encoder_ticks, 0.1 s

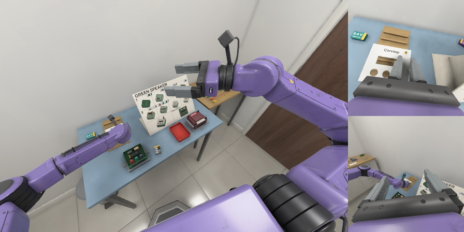R joints 163 87 51 138 106 37 -14, 420 -131 512, 59 78 -21, 81 -57 14, 94. L joints 70 34 88 93 -3 82 65, 651 146 98, 75 16 -64, 21 -98 0, 23. Torso joints 832. Base. Head -19 48. Camera 125 -26 696, 63 -22 -74, -33 -95 0
3905,3033,2631,3620,3254,2464,1890,94,2847,2435,3050,3104,2017,2982,2790,23,832,0,0,2048,1831,2593

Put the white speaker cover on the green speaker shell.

3905,3034,2631,3620,3252,2465,1891,94,2861,2461,3003,3281,1930,3160,2814,0,832,0,0,2048,1831,2593
